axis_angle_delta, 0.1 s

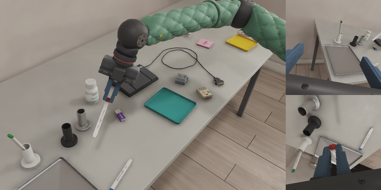R 799 107 194, 14 41 -90, -87 -37 -31, 11. L 598 602 213, 86 -47 -18, -47 -88 4, 110. Camera 412 586 729, 37 -66 -65, -85 -52 4

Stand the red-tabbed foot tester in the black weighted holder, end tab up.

right position: 1.6 1.4 2.3; rotation: -0.53 -0.54 0.65 10.0; gripper: 0.0
left position: 0.0 0.0 0.0; rotation: 0.56 -0.81 -0.17 0.1
